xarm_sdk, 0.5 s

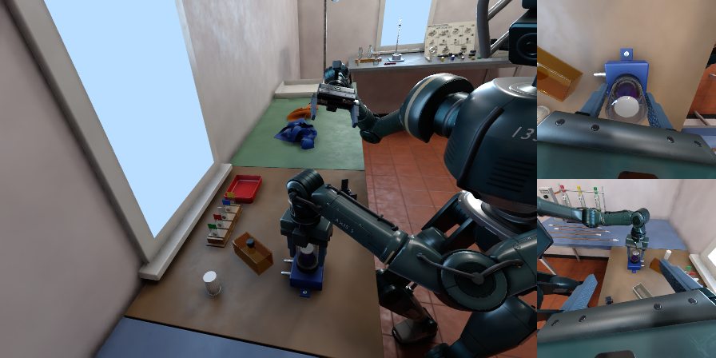R 307 -308 304, 44 81 -38, 90 -37 25, 110. L 503 -59 72, 1 0 -100, -73 69 -1, 63. Base. Camera 669 368 603, -18 -82 -54, -96 28 -10
right.set_servo_cartesian([306.6, -308.5, 304.5, 147.0, -63.0, 97.7])
right.set_gripper_position(850)
left.set_servo_cartesian([502.7, -59.4, 71.6, -179.6, 0.2, -133.4])
left.set_gripper_position(487)
base.move(0.0, 0.0, 0.0)

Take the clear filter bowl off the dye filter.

right.set_servo_cartesian([306.6, -308.5, 304.4, 147.0, -63.0, 97.7])
left.set_servo_cartesian([502.8, -59.4, 71.4, -180.5, 0.2, -196.5])
